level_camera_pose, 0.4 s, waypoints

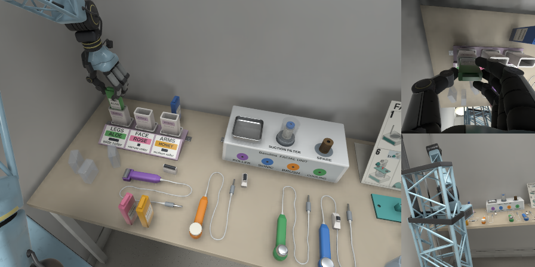R -335 633 767, 7 100 -2, 96 -7 -25, 46, tips 0 -32 175, 30 23 177, 0 38 179, -30 24 177. Camera 831, 0 75 66, 100 1 0
R416658442507600498596493475046t500500500i500500500m500500500r500500500

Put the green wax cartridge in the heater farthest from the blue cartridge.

R416670441507600498596493475032t500510497m500483497
